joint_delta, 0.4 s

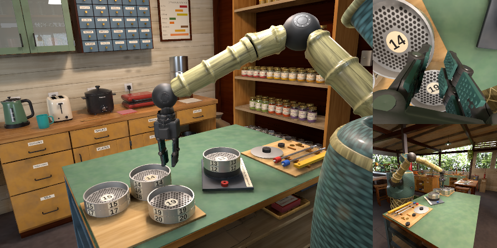R joints 134 2 53 91 -40 -65 107, 687 176 139, 0 0 -100, -70 -71 0, 24. Torso joints 538. Camera -139 583 529, 83 -49 -27, -52 -85 -6

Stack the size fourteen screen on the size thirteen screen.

R490490497497494515506500
